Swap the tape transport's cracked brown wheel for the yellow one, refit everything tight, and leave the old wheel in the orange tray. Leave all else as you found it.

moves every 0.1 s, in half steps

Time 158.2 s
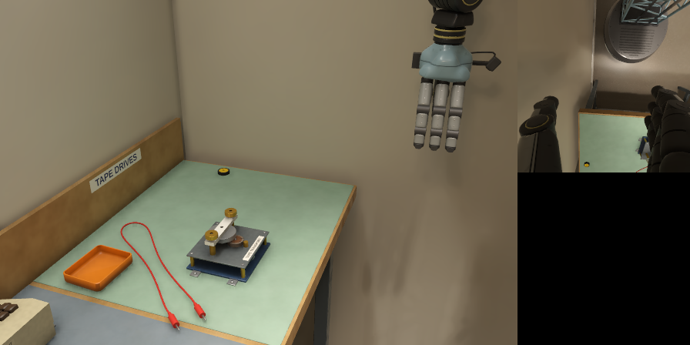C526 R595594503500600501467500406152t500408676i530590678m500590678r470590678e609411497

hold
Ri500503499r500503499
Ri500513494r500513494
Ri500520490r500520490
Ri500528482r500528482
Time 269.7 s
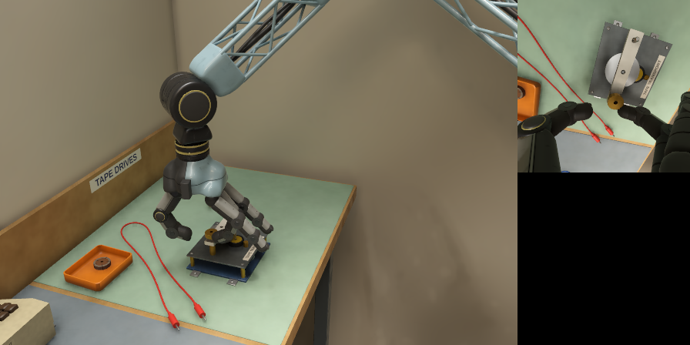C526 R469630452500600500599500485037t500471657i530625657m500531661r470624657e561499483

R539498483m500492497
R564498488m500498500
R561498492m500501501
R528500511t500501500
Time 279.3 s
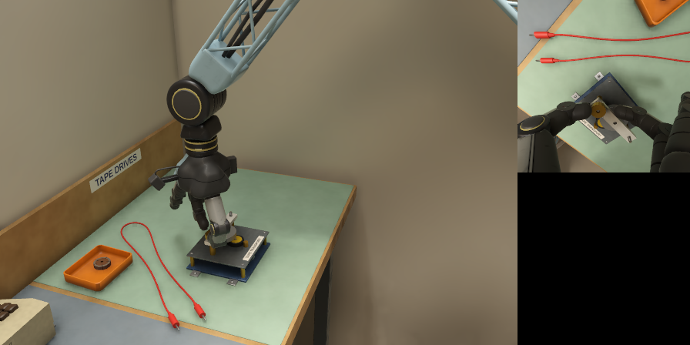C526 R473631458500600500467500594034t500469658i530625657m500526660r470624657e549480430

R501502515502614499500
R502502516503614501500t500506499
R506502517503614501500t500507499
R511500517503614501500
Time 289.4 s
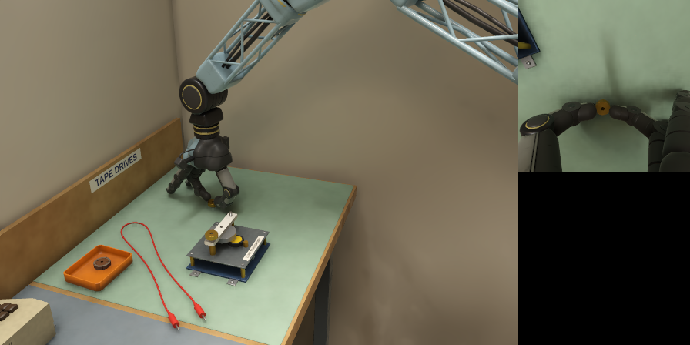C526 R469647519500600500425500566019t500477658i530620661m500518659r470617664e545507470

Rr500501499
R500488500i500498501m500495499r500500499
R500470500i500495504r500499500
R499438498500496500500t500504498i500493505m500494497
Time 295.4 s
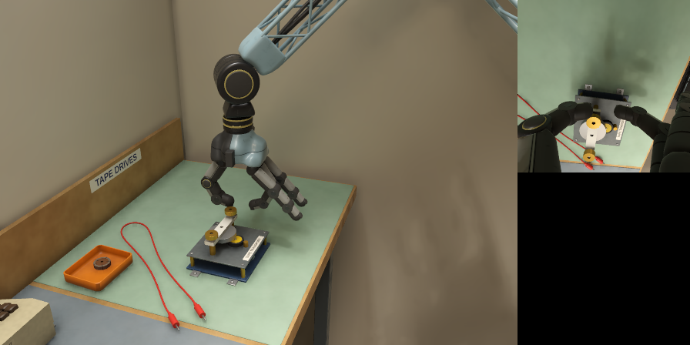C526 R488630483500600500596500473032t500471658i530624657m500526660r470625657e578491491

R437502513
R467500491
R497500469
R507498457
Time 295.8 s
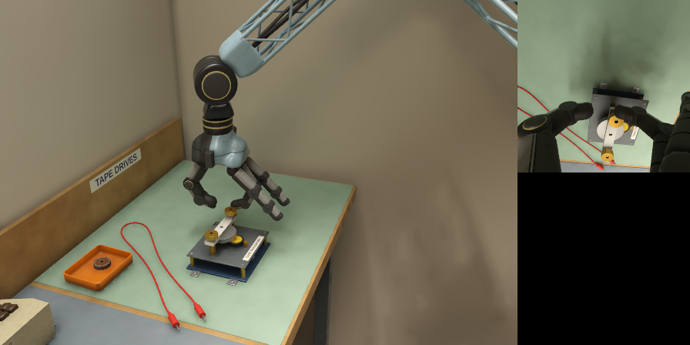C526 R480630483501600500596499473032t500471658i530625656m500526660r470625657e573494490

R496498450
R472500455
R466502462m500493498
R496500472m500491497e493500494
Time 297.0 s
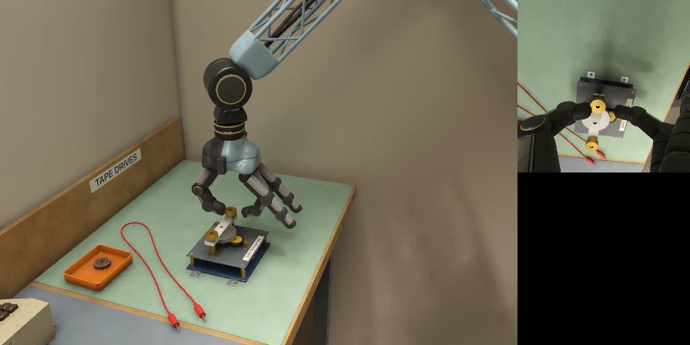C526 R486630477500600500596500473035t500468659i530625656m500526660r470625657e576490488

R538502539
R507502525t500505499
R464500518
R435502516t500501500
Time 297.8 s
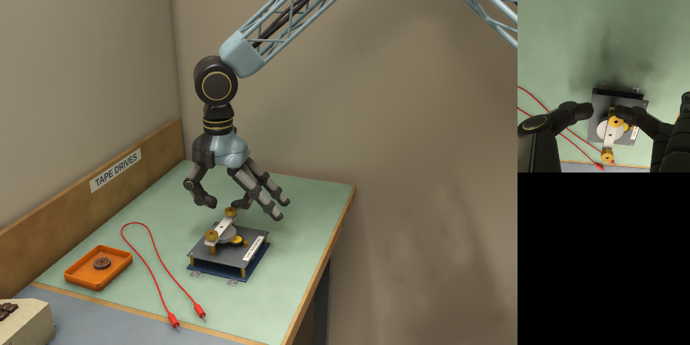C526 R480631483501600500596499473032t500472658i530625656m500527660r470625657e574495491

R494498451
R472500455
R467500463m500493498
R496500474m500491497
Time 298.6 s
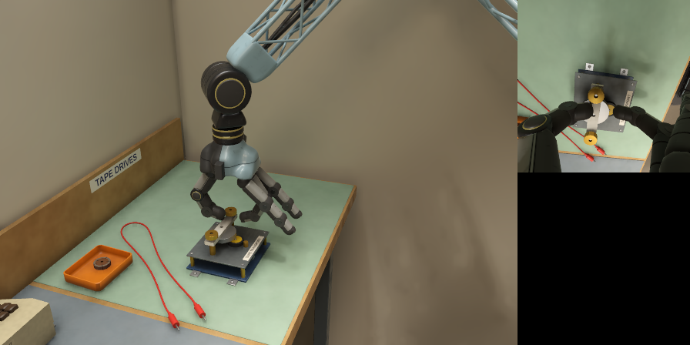C526 R486631471500600501596500472030t500472658i530625656m500525659r470625657e574488485

R499500532
R493500548
R507504557
R532504552
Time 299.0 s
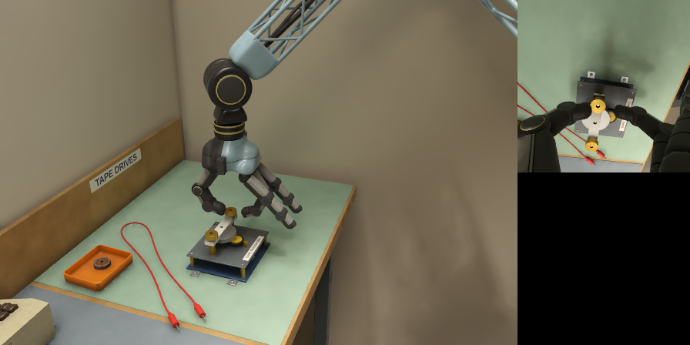C526 R486630477500600500596500473034t500469659i530625656m500526660r470625657e576490488

R538502539t500503499
R509502524t500505499
R464500518
R435502516t500501500
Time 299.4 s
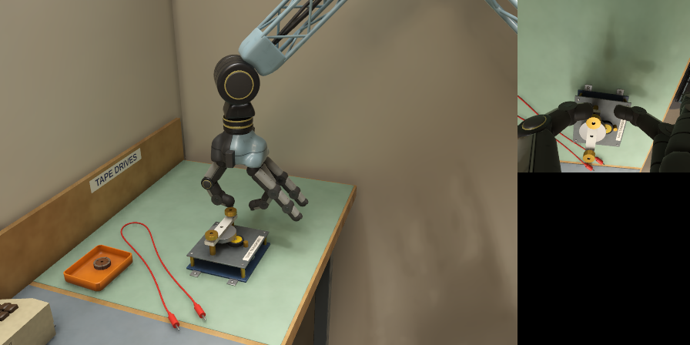C526 R488630483500600500596500473031t500472658i530625656m500526660r470625657e578491491

R437502513e465538509
R469500491
R497500469
R506498455
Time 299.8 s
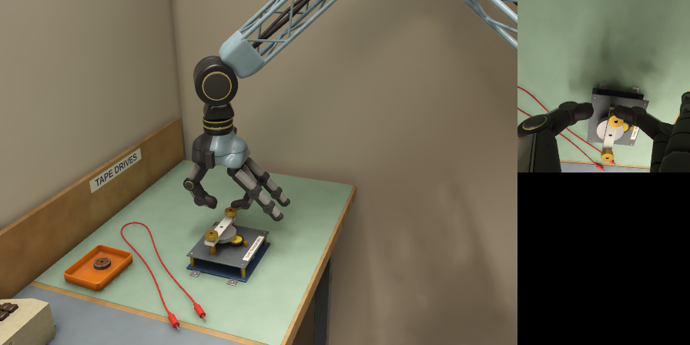C526 R480631483501600500596499472031t500472658i530625656m500526660r470625657e574495491

R494498451
R472502455
R467502463m500493498
R496500474m500491497
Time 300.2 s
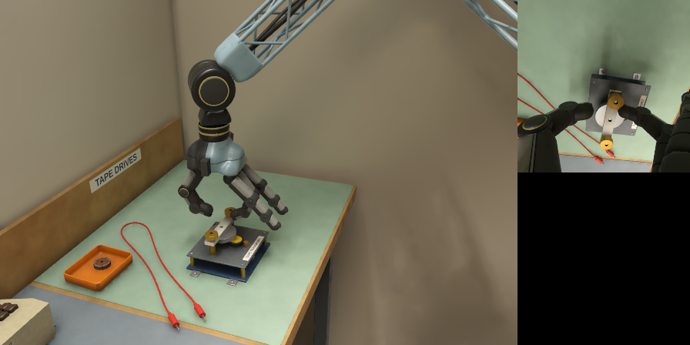C526 R477631474500600500596500473037t500472658i530625656m500531662r470625657e570494487

R537500479m500492497
R563498480m500498499
R560498484m500501501
R528500506
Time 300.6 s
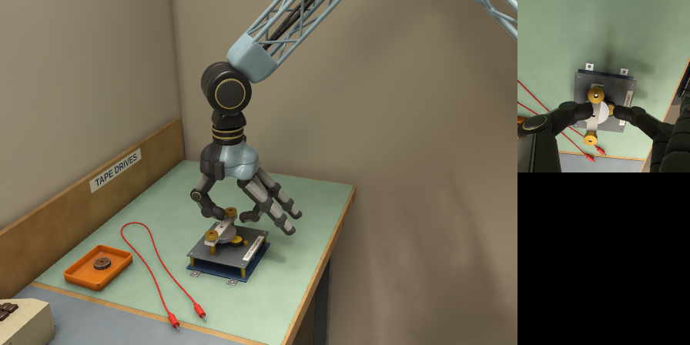C526 R486631470500600501596500472030t500472658i530625656m500525659r470625657e574489486

R499500532
R493502548
R509502557
R533502554t500501500
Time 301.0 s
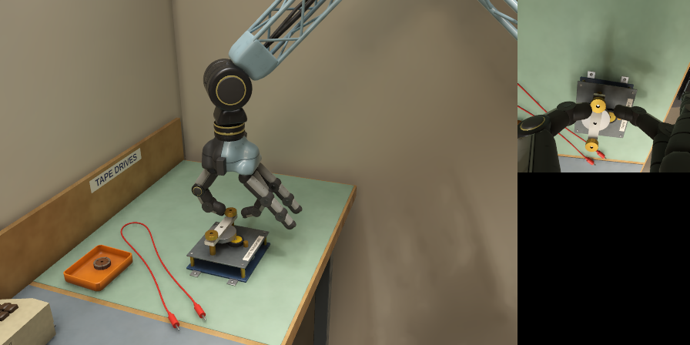C526 R486630477500600500596500473034t500469658i530625656m500526660r470625657e576490488

R538502539t500503499
R507504523t500505499
R465502515t500503499
R459502509t500501500
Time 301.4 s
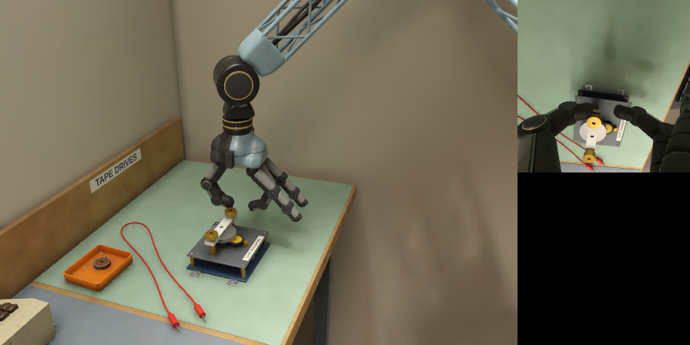C526 R487631483500600500596500473031t500472658i530625656m500526660r470625657e578491491

hold
hold
hold
hold
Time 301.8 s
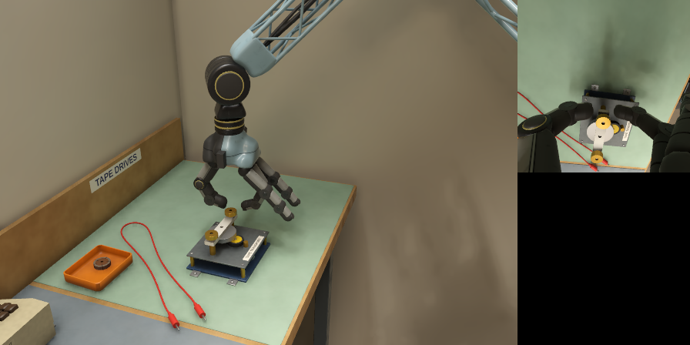C526 R485631484500600500596500472031t500472658i530625656m500526660r470625657e577492491

R475500507
R456500508
R467502491
R499502468
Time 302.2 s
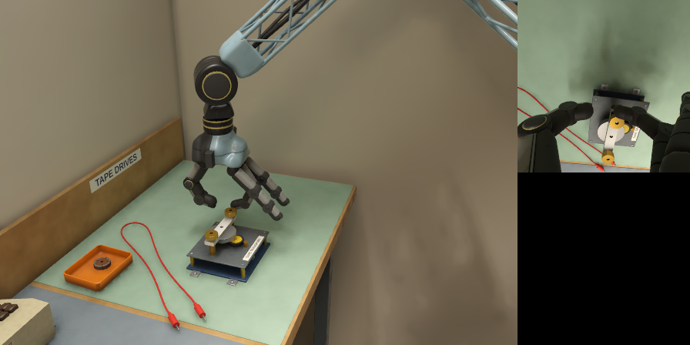C526 R479631484501600500596499473031t500472658i530625656m500526660r470625657e573495491

R509498456
R493498449m500501500
R471500453
R464500462500500500500m500493498
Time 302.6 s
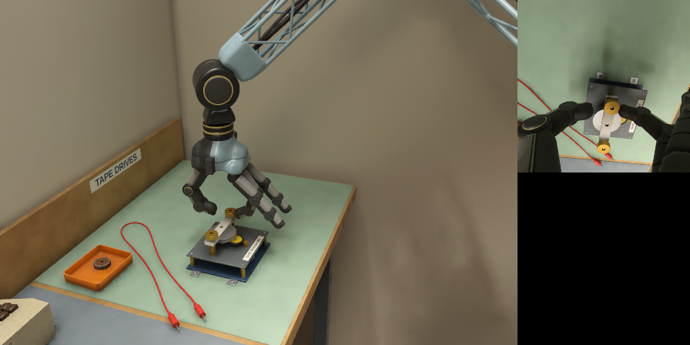C526 R479631476500600500596500473039t500472658i530625656m500534662r470625657e571494488

R494500474m500491497
R533500481m500492497
R556498483m500498499e530474501
R547498484m500501501
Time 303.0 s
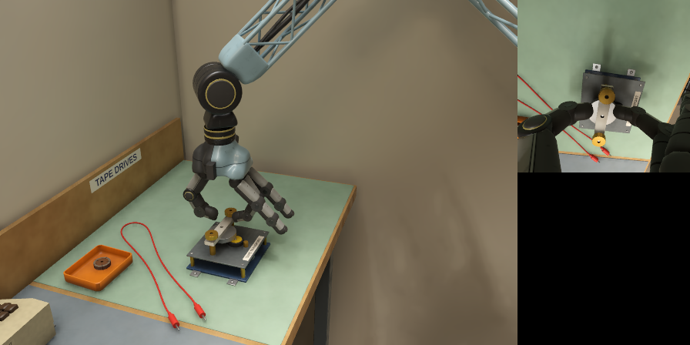C526 R482631471500600500596500473030t500471658i530625656m500525659r470625657e572491486

R531502497
R518502508500506500500
R499500509500540500500
R484500504500578500500
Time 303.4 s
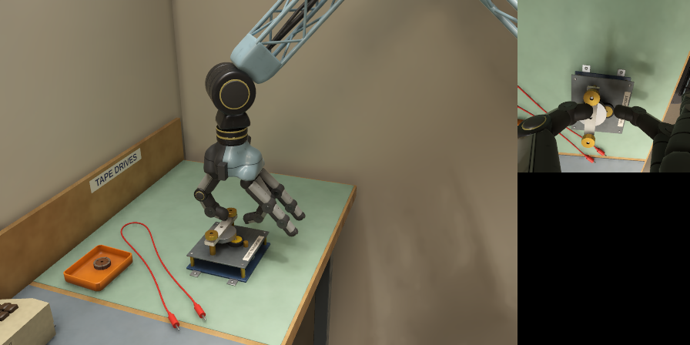C526 R486631471500600500593500464032t500471658i530625656m500526660r470625657e574488485

R479500506502602499500
R479500508500608500500
R483500511500610500500
R487502516500610500500t500501499
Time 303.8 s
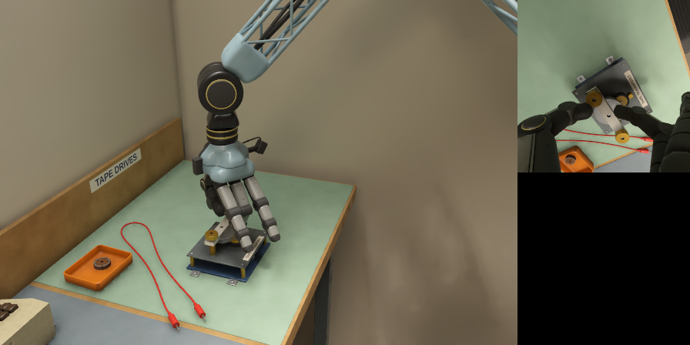C526 R481631472500600500547500412032t500470658i530625656m500526660r470625657e568486476

R489502517502610499500
R494500517500612500500
R498500516500614500500
R502500516500614500500t500502500
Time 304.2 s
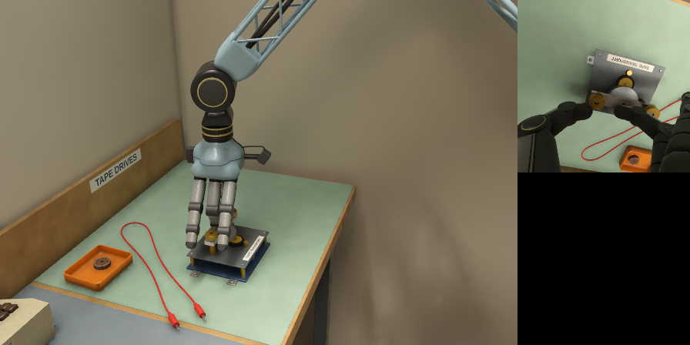C526 R480631476500600500473500404032t500470658i530625656m500526660r470625657e563483468

R502500512502614499500
R504500509502614499500
R507498506502614499500
R506500504502614499500
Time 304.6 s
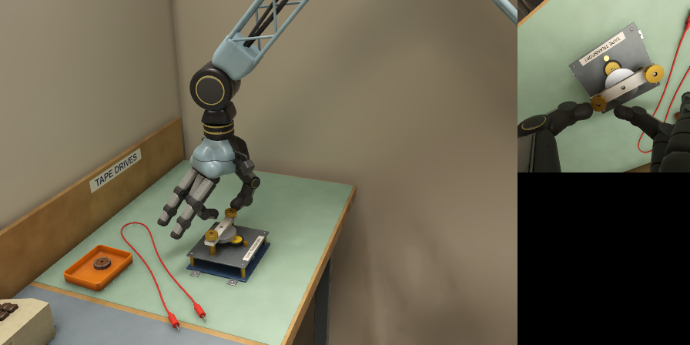C526 R480631478500600500413500451032t500471658i530625656m500526660r470625657e560481459

R504500500503614501500
R502500499503614501500t500502499
R501498497502614499500
R497500499502614499500
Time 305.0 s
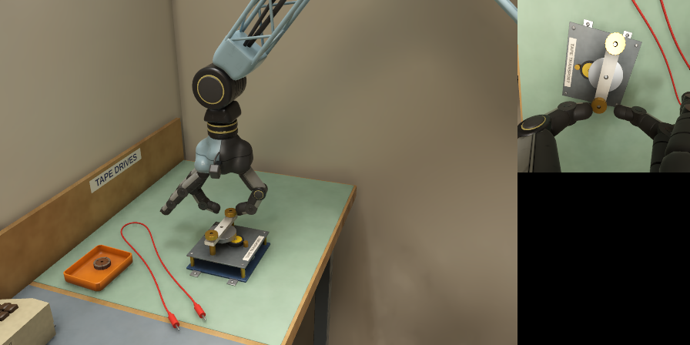C526 R482631479500600500404500528033t500470658i530625656m500526660r470625657e556480449

R496500500503614501500t500503499
R494500500503614501500t500504499
R493500505503614501500t500505499
R494500507502614499500
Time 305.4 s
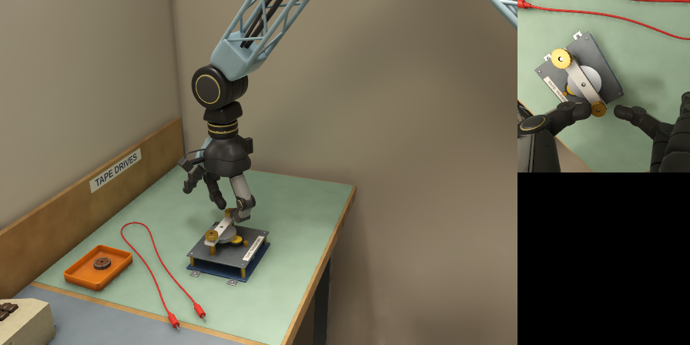C526 R482631479500600500451500587034t500469658i530625656m500526660r470625657e551480439

R495500510502614499500
R497500514503614501500t500506498
R502502516503614501500t500506498
R508500516503614501500t500507498
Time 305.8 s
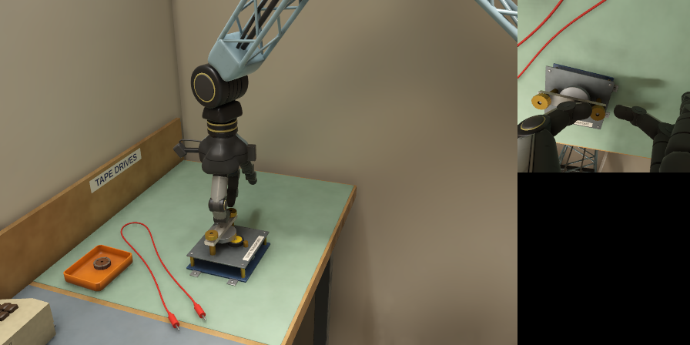C526 R482631480500600500528500596034t500469659i530625656m500526660r470625657e547482429

R513500517502614499500
R518500513502612499500
R521500511502610499500t500508497e488510462
R525500503502610499500e489508459
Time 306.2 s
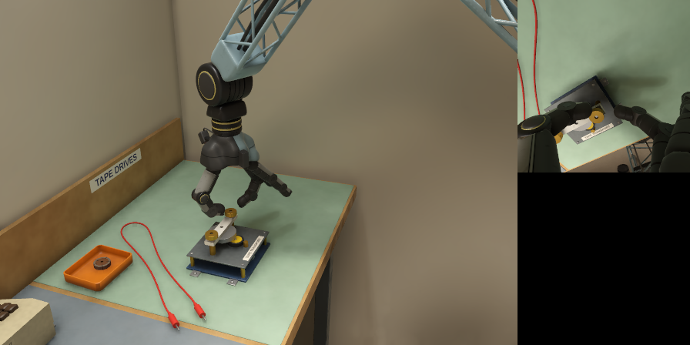C526 R484631482500600500587500549033t500470659i530625656m500526660r470625657e544484421

R526500496500608500500e489510453
R527500492502608499500t500508496e486512446
R525500488502606499500t500509496e487514443
R521500481502604499500t500508496
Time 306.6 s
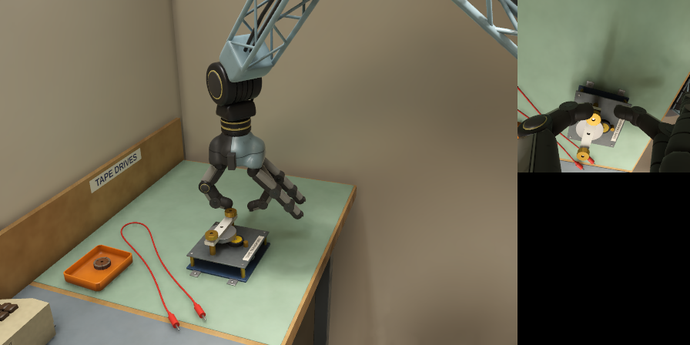C526 R489631481500600500597500476029t500474657i530625656m500526660r470625657e541486411

R511500485500578500500
R507502502500538500500t500502499
R495500519500488500500t500500499
R476498526499446498500t500495502
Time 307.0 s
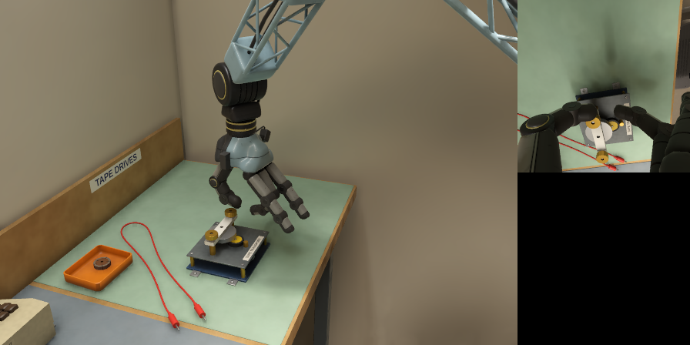C526 R490631481500600500585500447025t500478655i530625656m500526660r470625657e540488407

R464496522499422498500t500494503
R467498515500414500500
R476496498500414500500
R485496482498414501500
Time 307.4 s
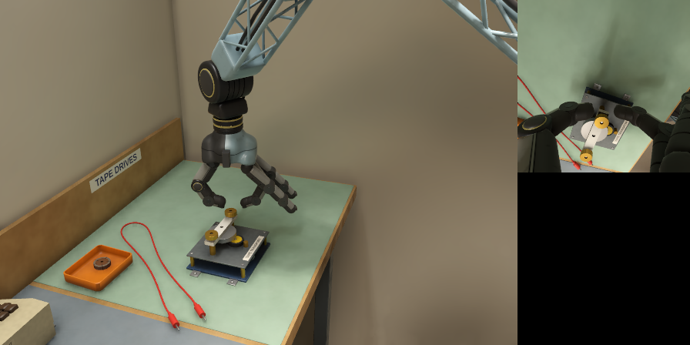C526 R484630484500600500600500501031t500472658i530625656m500526660r470625657e540488415

R491496471498414501500t500499500
R502496471498416501500
R507496478500436500500
R505498490500468500500
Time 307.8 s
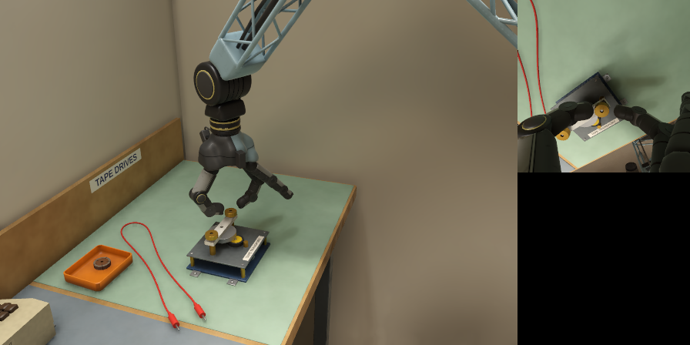C526 R483630478500600500584500554031t500472658i530625656m500526660r470625657e545483419

R503500497
hold
hold
hold
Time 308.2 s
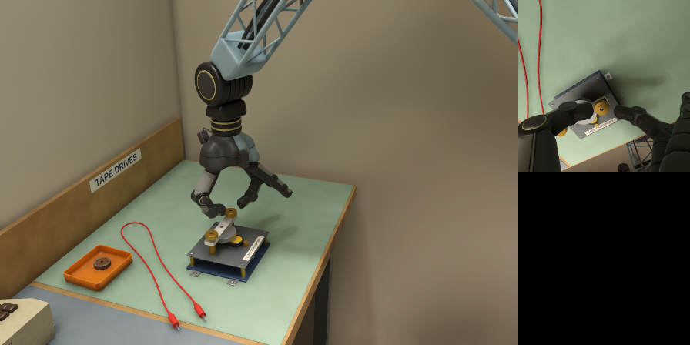C526 R484630478500600500582500557031t500472658i530625656m500526660r470625657e545482420

Rt500501500m500499500
Rt500504500m500496500
Rt500505500m500495500
Rm500495500
Rt500503500m500495500
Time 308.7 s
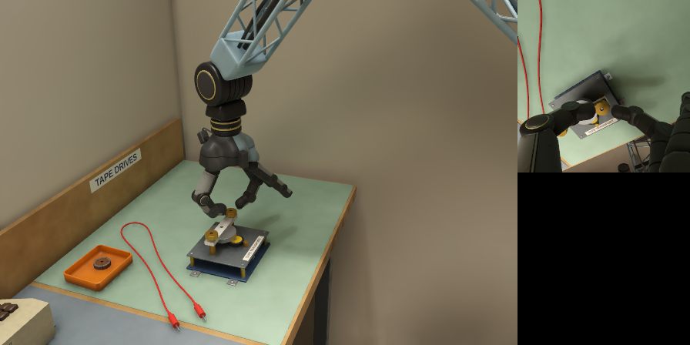C526 R484630478500600500582500557023t500475658i530625656m500521660r470625657e545483420

Rt500498500m500495500
Rm500495500
Rm500495500
R500500500500504500500m500495500
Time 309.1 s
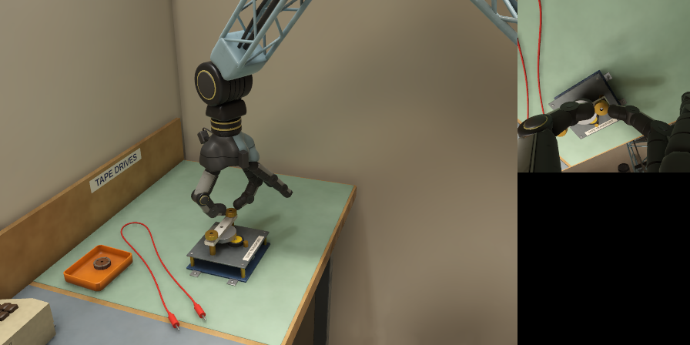C526 R484630478500600500582500557019t500474658i530625656m500516660r470625657e545483420

R500500500500516500500m500495500
R499500498500528500500t500503499i500498501m500497498r500499501
R499500498500534500500t500506498i500494505m500494496r500494505
R499500496500536500500t500508497i500493506m500491494r500493506
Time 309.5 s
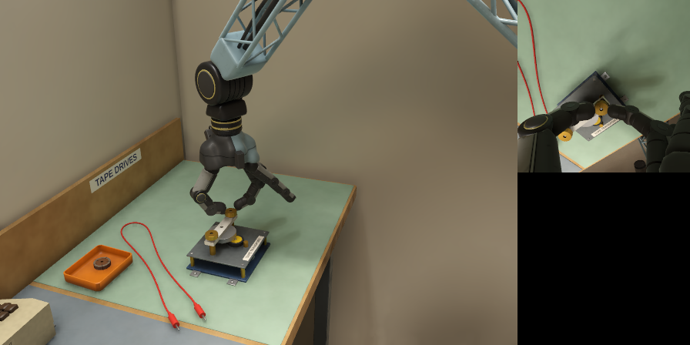C526 R484630478500600500592500540018t500475658i530622659m500516661r470622659e544483418

R499500498500538500500i500492506m500489493r500493506
R499500498500538500500t500508497i500492506m500487493r500492506
R499500498500538500500i500492506r500492506
R499500496502538499500i500492505r500492506
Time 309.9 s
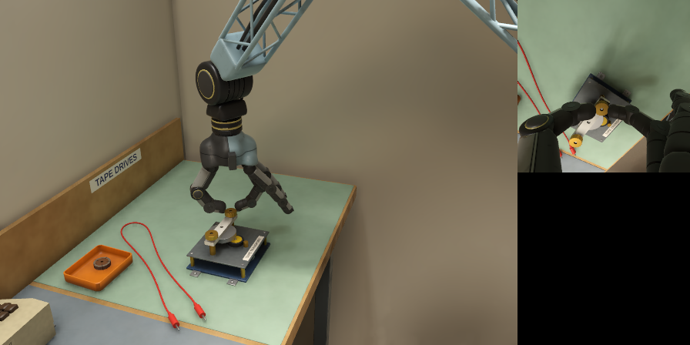C526 R484630478500600500599500515017t500476658i530613666m500516661r470613667e543485415

R499500498502538499500i500492505m500488494r500492505
R497500499500538500500i500492505r500492505
R497500499501530502500i500492505r500493504
R500500500500492500500i500492504m500487493r500493504
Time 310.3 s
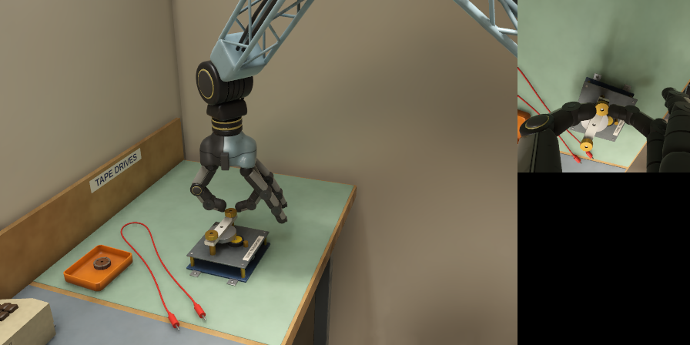C526 R484629478500600500600500493017t500476658i530603672m500517661r470604672e541486411

Ri500491504r500494503
Ri500493504
Rr500496502
hold
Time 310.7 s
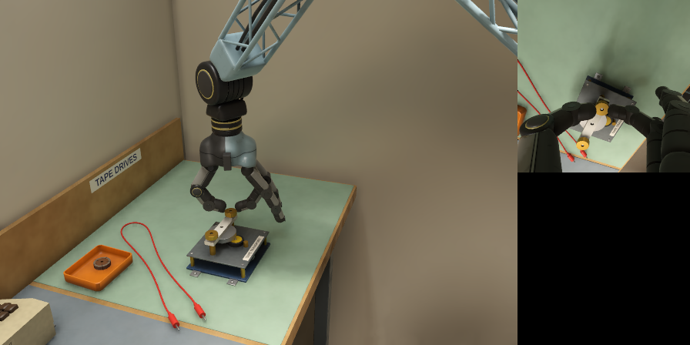C526 R484629478500600500600500502017t500476658i530595676m500516661r470598675e542486412

Rt500505498i500499500m500490495
Rt500501500i500501499m500497499r500501500
Rt500499500m500501500r500502499
hold
Rt500498500m500502500
Rt500498500i500506497m500503500r500505497
R500496500t500495500i500515492m500507500r500515491
